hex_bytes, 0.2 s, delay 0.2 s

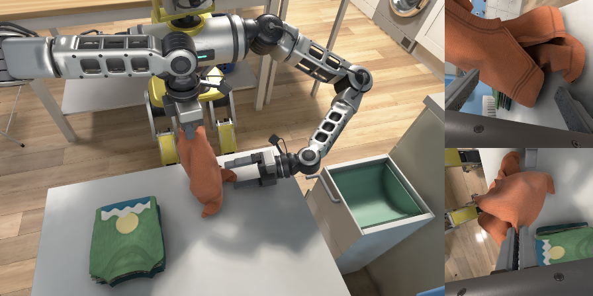R -74 493 434, 0 100 0, 32 0 -95, 4. L 37 663 423, -96 25 -7, 25 97 3, 105. Base. Camera 1439, 1 79 62, 100 -1 0

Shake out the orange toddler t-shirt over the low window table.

7FF82779780180384DF3C7F07B97528027366E6354800800800
